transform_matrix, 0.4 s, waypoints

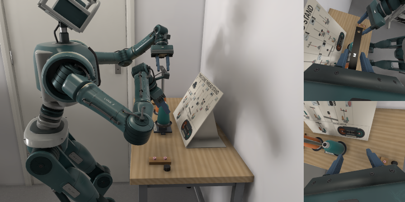R 429 -117 188, 51 16 -85, 23 -97 -4, 71. L 479 65 327, -7 -57 -82, -99 14 -1, 36. Base. Camera 126 -1149 594, 22 92 -33, 97 -23 1
right matrix: 0.831 0.227 0.508 0.429 0.170 -0.973 0.156 -0.117 0.530 -0.043 -0.847 0.188; gripper: 0.071
left matrix: -0.126 -0.989 -0.072 0.479 -0.806 0.145 -0.574 0.065 0.578 -0.015 -0.816 0.327; gripper: 0.036
base: 0.000 0.000 0.000

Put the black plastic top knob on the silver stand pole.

right matrix: 0.894 -0.162 0.418 0.422 -0.229 -0.967 0.115 -0.157 0.385 -0.199 -0.901 0.159; gripper: 0.065
left matrix: -0.033 -0.999 -0.015 0.507 -0.832 0.035 -0.554 0.092 0.554 -0.006 -0.832 0.353; gripper: 0.044
